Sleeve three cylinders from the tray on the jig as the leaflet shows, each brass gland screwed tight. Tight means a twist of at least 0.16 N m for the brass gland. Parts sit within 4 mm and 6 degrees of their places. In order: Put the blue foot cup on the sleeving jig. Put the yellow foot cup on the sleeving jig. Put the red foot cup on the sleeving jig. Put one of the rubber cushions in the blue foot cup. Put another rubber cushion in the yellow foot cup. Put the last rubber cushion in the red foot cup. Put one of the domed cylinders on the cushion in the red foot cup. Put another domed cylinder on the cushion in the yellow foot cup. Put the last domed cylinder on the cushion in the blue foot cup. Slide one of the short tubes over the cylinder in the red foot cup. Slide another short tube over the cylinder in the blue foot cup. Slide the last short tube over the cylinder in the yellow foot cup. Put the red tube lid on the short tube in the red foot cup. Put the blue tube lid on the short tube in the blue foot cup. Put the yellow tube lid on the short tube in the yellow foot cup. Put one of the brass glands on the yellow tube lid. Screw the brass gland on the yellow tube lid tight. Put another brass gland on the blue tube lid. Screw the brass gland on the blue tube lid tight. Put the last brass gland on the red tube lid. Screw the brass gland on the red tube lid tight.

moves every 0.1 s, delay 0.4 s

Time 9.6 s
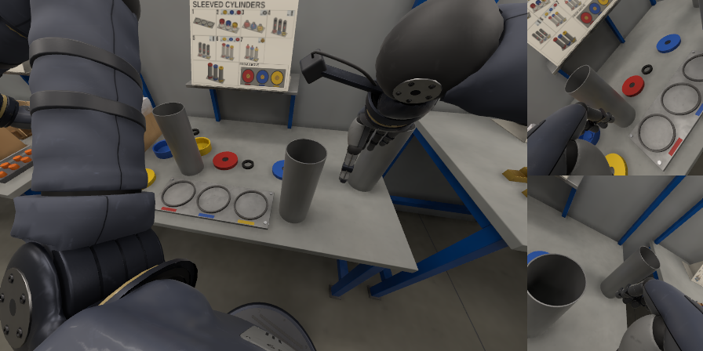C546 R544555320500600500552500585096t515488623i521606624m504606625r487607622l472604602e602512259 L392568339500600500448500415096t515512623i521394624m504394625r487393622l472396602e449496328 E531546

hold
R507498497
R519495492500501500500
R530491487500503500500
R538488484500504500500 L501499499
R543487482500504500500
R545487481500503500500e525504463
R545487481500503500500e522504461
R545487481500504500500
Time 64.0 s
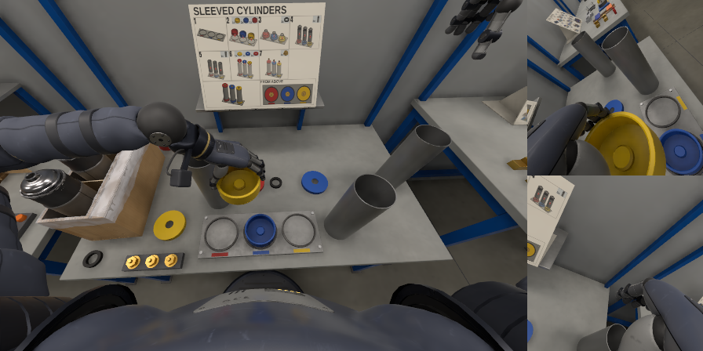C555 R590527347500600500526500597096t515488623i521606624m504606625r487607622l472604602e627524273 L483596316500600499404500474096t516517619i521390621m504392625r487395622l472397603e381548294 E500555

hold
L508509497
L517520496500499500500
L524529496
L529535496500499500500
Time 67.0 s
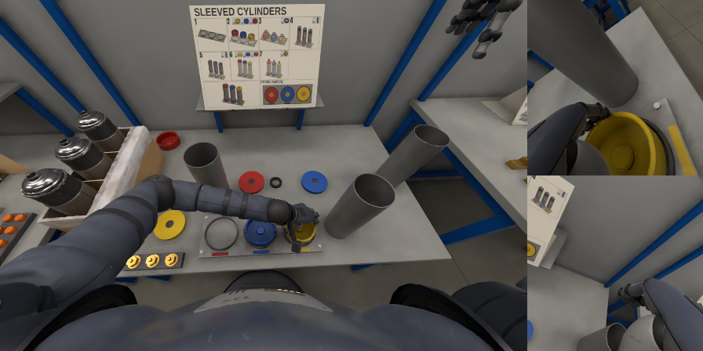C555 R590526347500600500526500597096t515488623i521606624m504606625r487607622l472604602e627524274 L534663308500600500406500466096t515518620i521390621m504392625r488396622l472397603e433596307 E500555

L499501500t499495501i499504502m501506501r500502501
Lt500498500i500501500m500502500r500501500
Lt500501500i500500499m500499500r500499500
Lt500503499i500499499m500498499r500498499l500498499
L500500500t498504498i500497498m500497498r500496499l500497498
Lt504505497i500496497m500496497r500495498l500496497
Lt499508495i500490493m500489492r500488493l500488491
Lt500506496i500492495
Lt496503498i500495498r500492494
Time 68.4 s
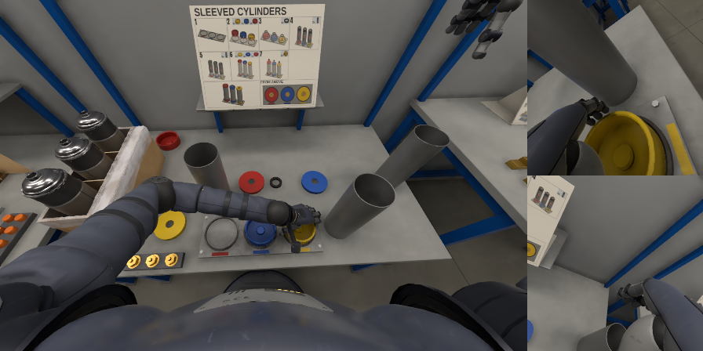C555 R590526347500600500526500597096t515488623i521606624m504606625r487607622l472604602e627524274 L534664308500600500406500466096t514528614i522378614m504378616r488381614l472384593e433596306 E500555

L500458500e498478513
L501451500e499473515
L501447500e500472515
L500446500e501471514
L500447500e503471512
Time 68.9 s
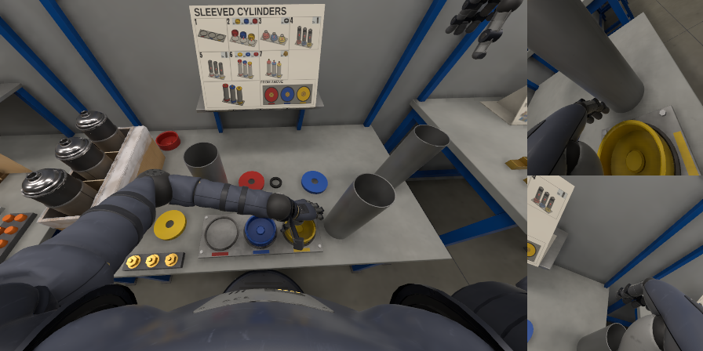C555 R590526347500600500526500597096t515488623i521606624m504606625r487607622l472604602e627524274 L534652308500600500406500466096t514527614i522379614m504378616r488378612l472384594e433592309 E500555

L500448499e503470511
L500451499
L501458500
L501468500
L500483500
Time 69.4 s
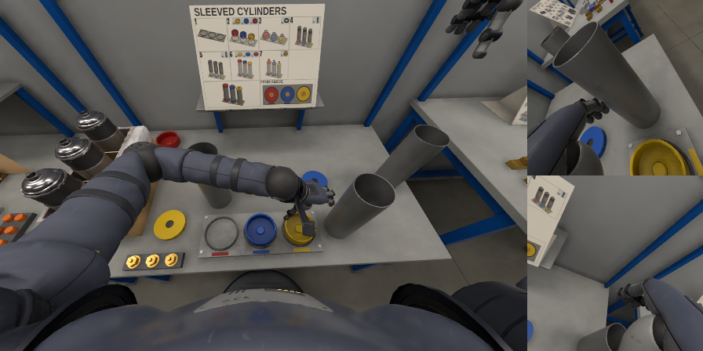C555 R590526347500600500526500597096t515488623i521606624m504606625r487607622l472604602e627524274 L535623308500600500406500466096t514527614i522379614m504378616r488378612l472384594e432576317 E500555

hold
hold
hold
B500500501
B504500509
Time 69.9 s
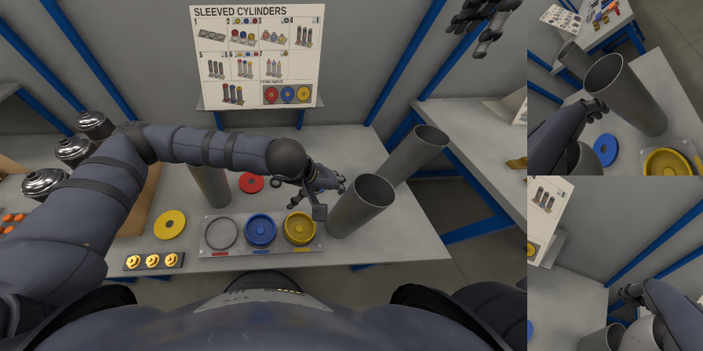C555 R590526347500600500526500597096t515488623i521606624m504606625r487607622l472604602e627524274 L535605308499600500406500466096t514527614i522379614m504378616r488378612l472384594e434565320 E500555

B512500525
L498500502 B519501540
R496502507 B525501551
R496501505 B529501558
B530501561
B528501560
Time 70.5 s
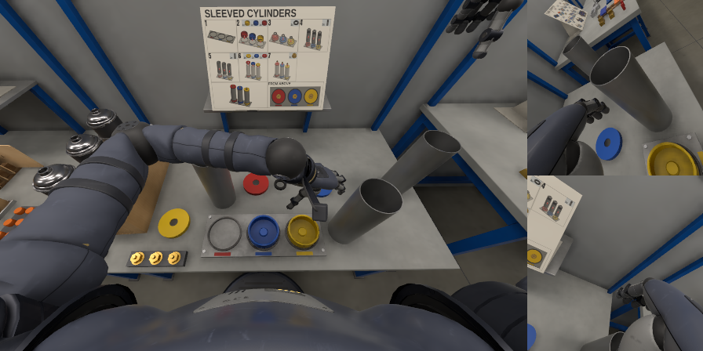C555 R590526347500600501526499597096t515488623i521606624m504606625r487607622l472604602e627524275 L534605309499600500406499466096t514527614i522379614m504378616r488378612l472384594e433565321 E500555

B524501553
B519501541
B512500525
R502499497 B505500507
R504499495 B507500489
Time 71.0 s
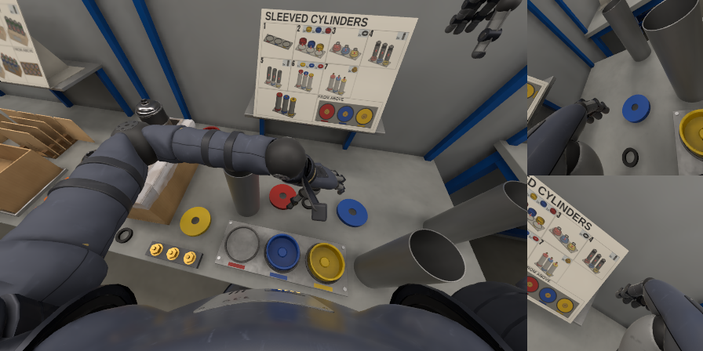C555 R589526347500600500526500597096t515488623i521606624m504606625r487607622l472604602e627524274 L535606308499600500406499466096t514527614i522379614m504378616r488378612l472384594e434565320 E500555

L502499497 B516500471
L502501501 B525499454
R501503506 B532498442
B535498438
B533498440
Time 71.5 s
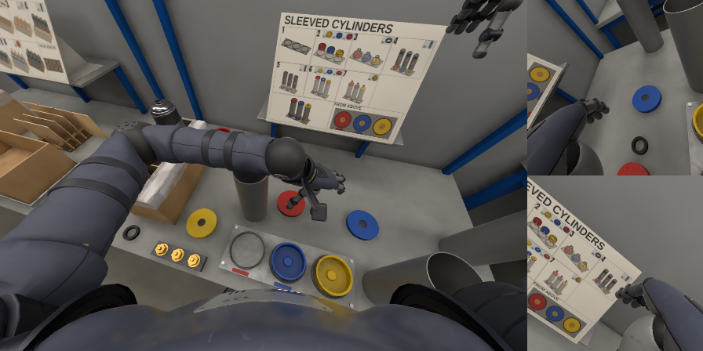C555 R590526347500600501526499597096t515488623i521606624m504606625r487607622l472604602e628524276 L535605309500600501406500466096t514527614i522379614m504378616r488378612l472384594e434565322 E500555

B528498447
B521499461
B511499480
R497499500
hold
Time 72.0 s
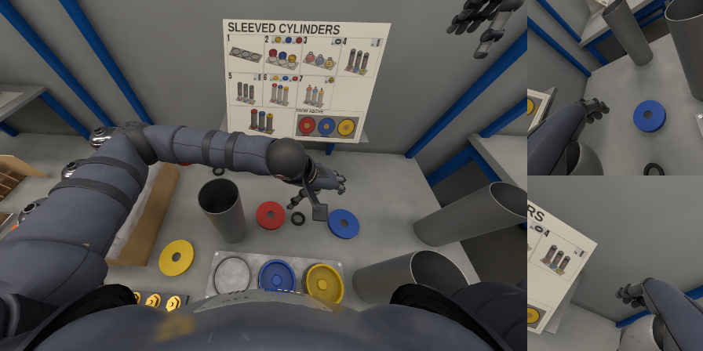C555 R590527347500600500526500597096t515488623i521606624m504606625r487607622l472604602e627524273 L535606308499600500406499466096t514527614i522379614m504378616r488378612l472384594e434565320 E500555

hold
hold
R500501501 L500500501
hold
hold
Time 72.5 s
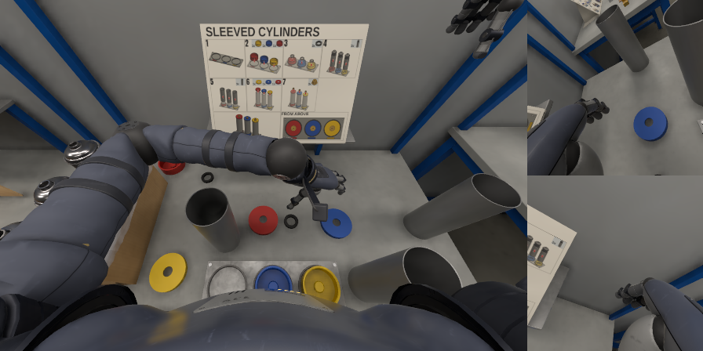C555 R590526347500600500526500597096t515488623i521606624m504606625r487607622l472604602e628524274 L535606308499600500406499466096t514527614i522379614m504378616r488378612l472384594e434565320 E500555

R499499499
L500500500
L500500500 B500500500
R500503500 L500503500
R500510500e500509500 L500510500e500510500
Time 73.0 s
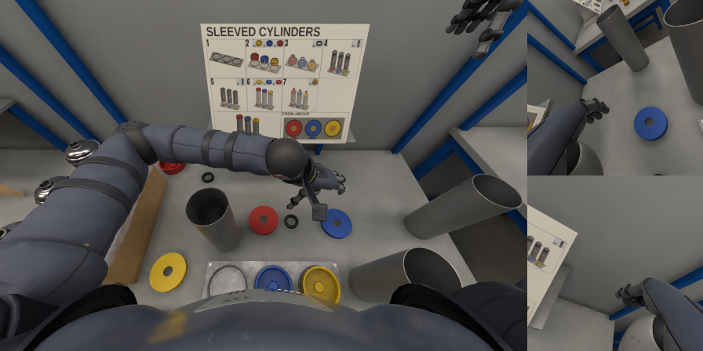C555 R590526347500600500526500597096t515488623i521606624m504606625r487607622l472604602e627524274 L535605308499600500406500466096t514527614i522379614m504378616r488378612l472384594e434565320 E500555

R500518500e500518500 L500518500e500518500
R500523500e500522500 L500523500e500522500
R500523500e501522499 L500523500e500522500
R500520500e500521500 L500520500e500521500
R500514499e498517502 L500513500e500516501
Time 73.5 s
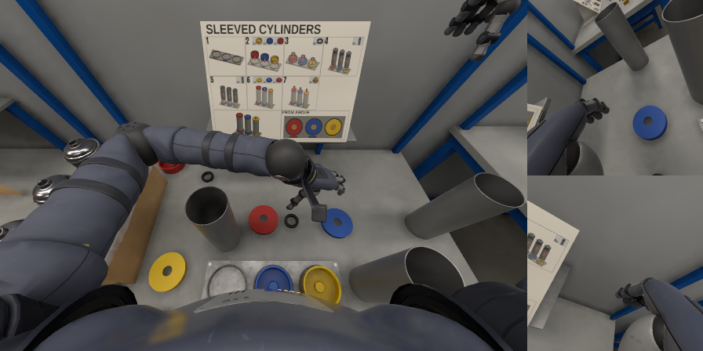C555 R590527347500600500526500597096t515488623i521606624m504606625r487607622l472604602e628524274 L535606308499600500406499466096t514527614i522379614m504378616r488378612l472384594e434566320 E500555

L499505500
R499500500
L500500499
hold
hold
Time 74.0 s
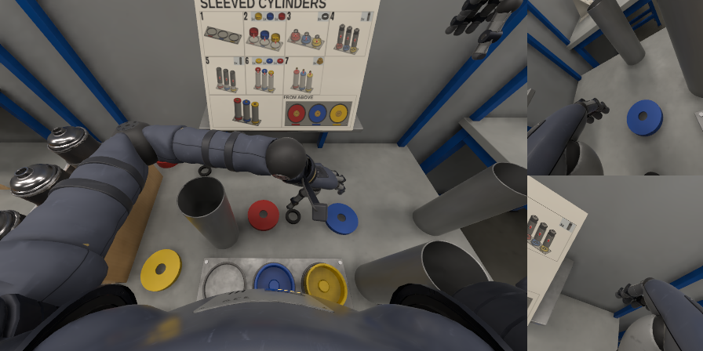C555 R590526347500600500526500597096t515488623i521606624m504606625r487607622l472604602e627524274 L535605308499600500406499466096t514527614i522379614m504378616r488378612l472384594e434564320 E500555

L500487500500497500500t502503499i500498499m500498499r500498498l499496497
L497472501500494499500
L487463502500491499500t501502499m500499499l499497497
L476462504500488500500
L465464506500486500500l500499499
